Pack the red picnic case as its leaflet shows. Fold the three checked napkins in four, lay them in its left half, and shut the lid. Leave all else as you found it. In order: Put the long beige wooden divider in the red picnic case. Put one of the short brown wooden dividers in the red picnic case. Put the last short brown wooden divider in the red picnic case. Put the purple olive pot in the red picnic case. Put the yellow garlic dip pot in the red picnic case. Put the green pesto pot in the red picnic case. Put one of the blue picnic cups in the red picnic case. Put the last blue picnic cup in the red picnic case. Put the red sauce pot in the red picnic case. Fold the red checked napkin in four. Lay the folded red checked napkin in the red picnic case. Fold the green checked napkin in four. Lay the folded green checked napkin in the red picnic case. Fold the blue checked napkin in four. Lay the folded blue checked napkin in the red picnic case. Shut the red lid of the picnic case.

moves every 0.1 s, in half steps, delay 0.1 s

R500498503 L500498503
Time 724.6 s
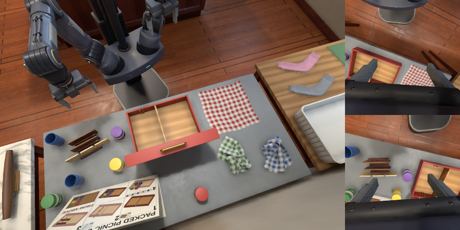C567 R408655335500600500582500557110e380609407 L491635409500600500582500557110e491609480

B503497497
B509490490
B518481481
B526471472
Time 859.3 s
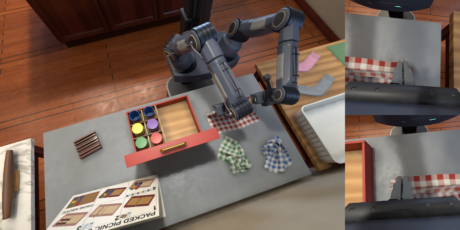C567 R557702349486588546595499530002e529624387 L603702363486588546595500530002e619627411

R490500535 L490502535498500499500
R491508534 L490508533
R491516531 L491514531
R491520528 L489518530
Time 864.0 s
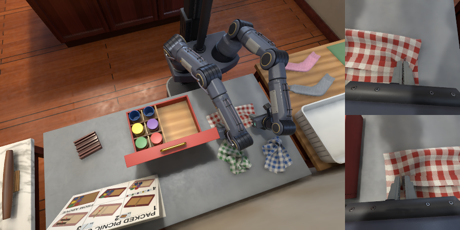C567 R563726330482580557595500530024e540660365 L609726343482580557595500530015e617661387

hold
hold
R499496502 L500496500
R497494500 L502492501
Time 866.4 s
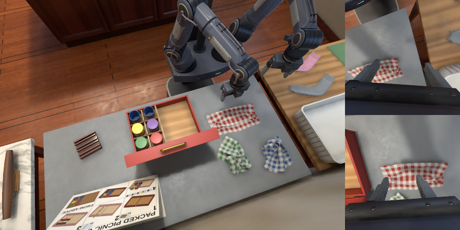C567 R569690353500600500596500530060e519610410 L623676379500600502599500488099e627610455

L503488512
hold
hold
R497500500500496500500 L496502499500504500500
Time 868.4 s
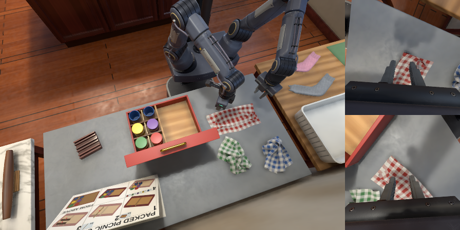C567 R559703347500600500532500595030e512613401 L613706363500600501549500413030e628617433

R484518495499464502500 L486540482500530500500
R485518493500464500500 L490540487500524500500
R485516493500464500500 L493538489498518499500
R485516493500464500500 L497538495498510499500
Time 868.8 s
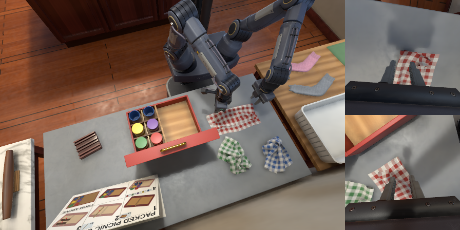C567 R555707345500600500505500600030e510614399 L610715359501600501531500405030e628620426

R487516494500464500500e500504490 L497538500
R487518494500466500500 L499534502
R488520496500470500500 L499526502499500502500
R490524497500474500500 L499520502
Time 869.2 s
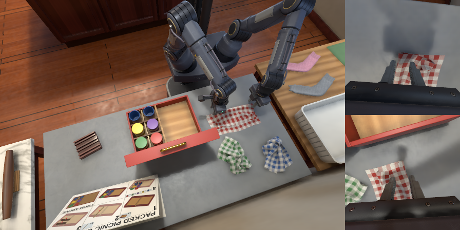C567 R553712344500600500480500598030e509615397 L610722359500600500530500405030e629622423

R491526498500482500500 L500512503
R496532499498490499500 L500504503
R499536502
R499534502500498500500
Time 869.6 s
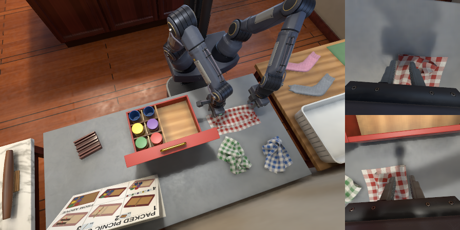C567 R552719343500600500471500596030e510616394 L610724359500600500530500405030e629622422

R499528502
R499520502
R499512502
R499506502
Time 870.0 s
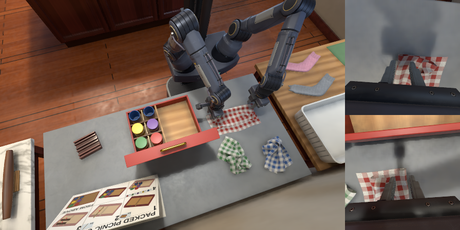C567 R551724343500600500470500595030e511618391 L610724359500600500530500405030e629622422

hold
hold
hold
R500502500 L500504500
R500508500 L500510500
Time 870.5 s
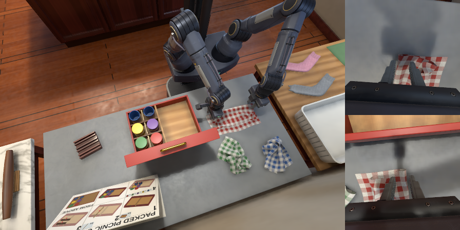C567 R551724343500600500470500596030e512618391 L610724359500600500530500405030e629623422

R500514500 L500516500
R500518500 L500518500
R500516500 L502518501
R500512500 L502512501
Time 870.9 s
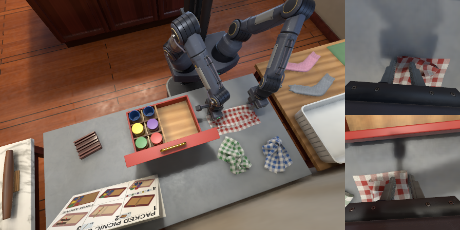C567 R552728342500600500470500596030e513619389 L610728359500600500530500405030e629624420

hold
L499500502
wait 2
R500500503
R500502503 L500502500
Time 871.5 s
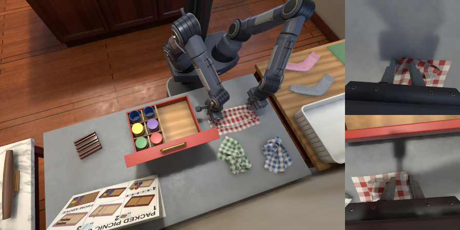C567 R552729342500600500470500596030e513619389 L610729359500600500530500405030e629624420

R499504502 L500504500
R499504502 L500504503
R499504502 L500504503
R499504502
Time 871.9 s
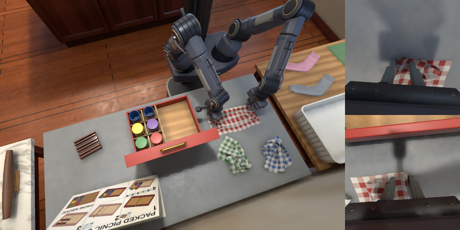C567 R552730343500600500470500596030e513620389 L610729358500600500530500405030e629624419

R499504502500500500495 L500504503501502498495
hold
hold
hold
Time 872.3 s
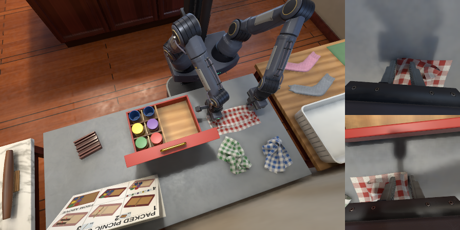C567 R552730343500600500470500595030e513620389 L610729358501600500529499404025e629625419

R499502502500500500500
hold
R499504504500500500494 L498504503502500501494
hold
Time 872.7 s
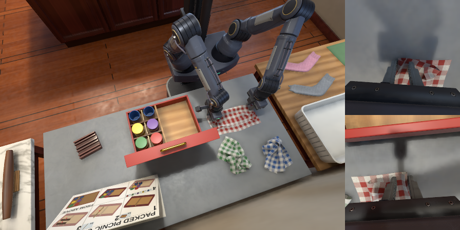C567 R552730342500600499470501595020e513620389 L610729358501600500529500404020e629625419

hold
R499502502
R499502502502500501494 L499504504500500500494
hold
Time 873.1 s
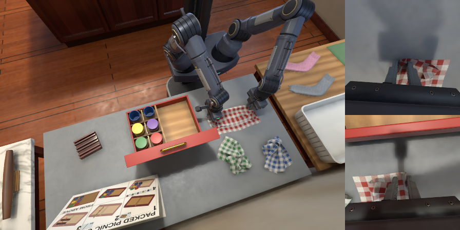C567 R552730343500600499470501595015e514620389 L610729358501600500529499404014e629625419

R499504502
L499502504
R499504502500500500495 L499504504502500501495
hold
R499502502
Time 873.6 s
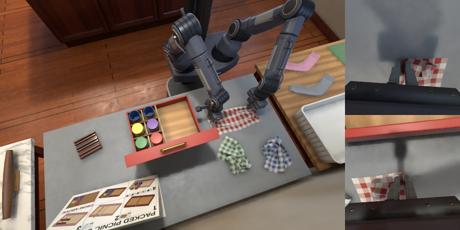C567 R552730343500600499470501595011e514620389 L610729358500600500529499404010e629624419

hold
R499504502500500500497 L500504503501498498497
hold
R499502502 L499502502500500500500
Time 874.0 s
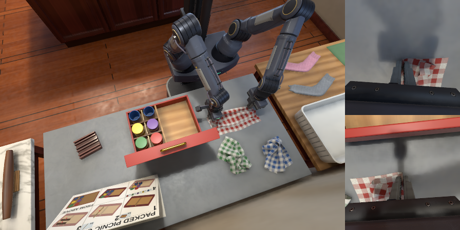C567 R552730343500600499470501595005e514620389 L610729358501600500530500405005e629624419

hold
R499504502500502500495 L500504503
hold
hold
R499502502
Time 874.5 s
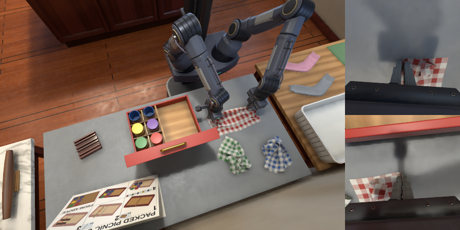C567 R552730343500600499471501596002e514620389 L610729358500600499530499404005e629624419

hold
R499504502
hold
hold
hold
hold
R499502502
hold
R499504502
hold
hold
hold
hold
hold
R499502502
hold
R499504502
hold
hold
hold
hold
hold
R499502502
hold
R499504502
hold
hold
hold
hold
hold
hold
R499502502
hold
R499504502
hold
hold
hold
hold
hold
hold
hold
R499502502
hold
R499504502
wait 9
R499502502 L499502502
R500500500 L499500502
R501496498 L500496500502500501495
R500488497501498498500 L501488498
R501478496 L501480498
R501472493 L501472496
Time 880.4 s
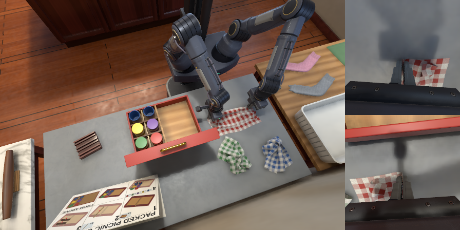C567 R552728342500600500470500595002e512619389 L611728358500600500530500404004e629624420

R503468490502500501500 L502468491
R503464487 L503462487
R505458484 L503458487
R506454482 L504456485
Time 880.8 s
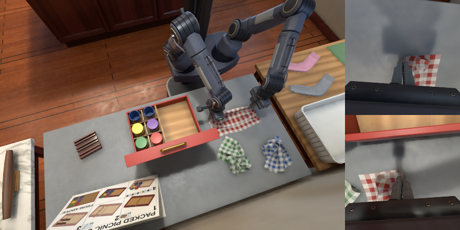C567 R552721339500600501470499595002e511618390 L611721356500600500530500405002e629623422

R508454481 L505454484
R506452479 L505450481
R506452479 L506450479
R506452479 L506452482
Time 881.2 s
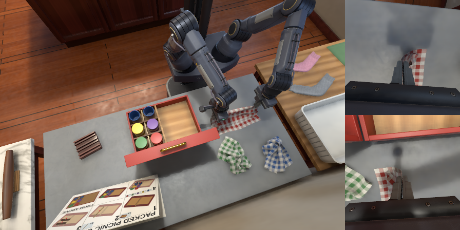C567 R554711334500600500470499595002e511618391 L612711351500600500530500404002e628622422

R506452479 L506452482
R505452481 L505452484
R505450484 L504450485
R503448487 L501448488
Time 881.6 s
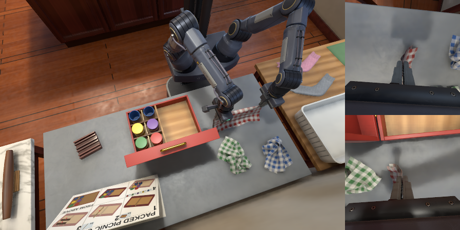C567 R555700330500600501470499595002e511618390 L614700347500600500530500404002e627622422

R503450490 L502450491
R503452490 L502454494
R503462492 L501462496
R501472496 L501472496
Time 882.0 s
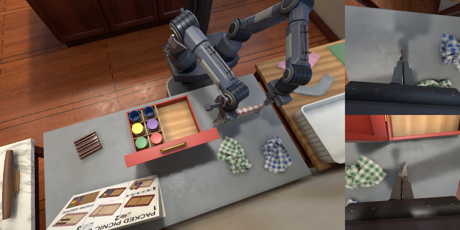C567 R556690327500600500470500595002e512618390 L614690345500600500530500404002e626622422

R501482498 L500482497
R500490500 L500492500
hold
hold
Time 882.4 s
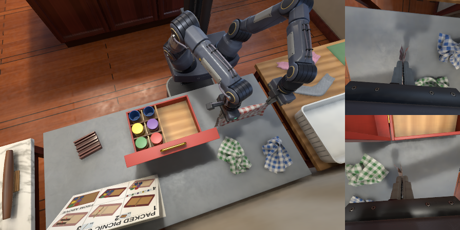C567 R557687326500600501470499595002e512618390 L615687344500600500530500404002e626622422

hold
L500498503
hold
hold
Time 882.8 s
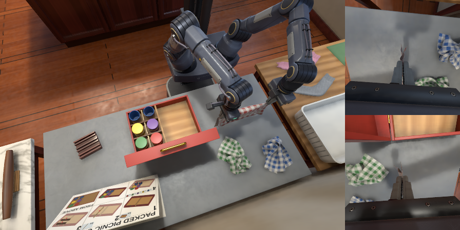C567 R557687326500600501470499595002e512618390 L615687345500600500530500404002e626622422

hold
hold
hold
hold
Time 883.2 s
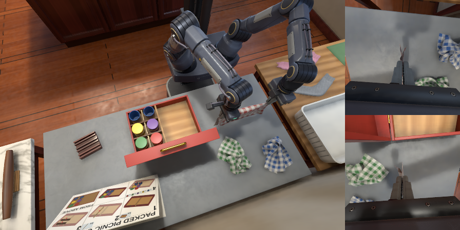C567 R557687326500600501470499595002e512618390 L615687345500600500530500404002e626622422

hold
hold
hold
hold
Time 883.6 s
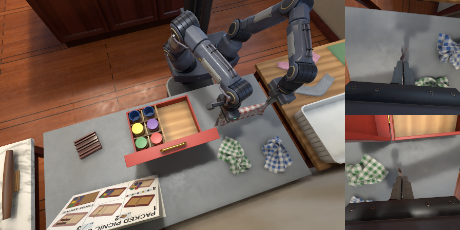C567 R557687326500600501470499595002e512618390 L615687345500600500530500404002e626622422

hold
hold
hold
R498504503498500499500 L499504502
